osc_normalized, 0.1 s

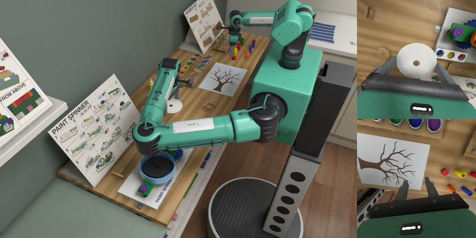R 419 -509 122, 0 0 -100, 32 -95 0, 45. L 510 103 141, 1 0 -100, 0 100 0, 107. Base. Camera 0 1052 1050, 33 -66 -68, -90 -44 0

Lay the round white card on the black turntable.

[0.003, -0.028, 0.000, -0.010, -0.005, 0.119, 0.17, -0.044, 0.143, 0.001, 0.000, 0.000, 0.000, -0.90, 0.000, 0.000, 0.000]
